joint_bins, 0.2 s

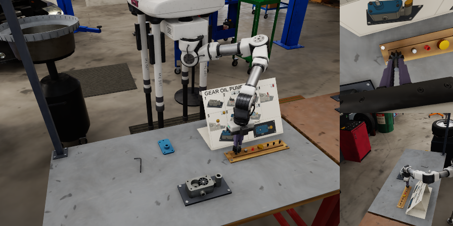R joints -51 106 108 108 80 69 -46, 719 6 88, -1 0 -100, 10 99 0, 11. Torso joints 673. Base. Camera 1452 -618 872, -78 31 -55, 39 92 -3

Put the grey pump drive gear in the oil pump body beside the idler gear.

127 138 115 127 114 138 131 0 128 128 128 128
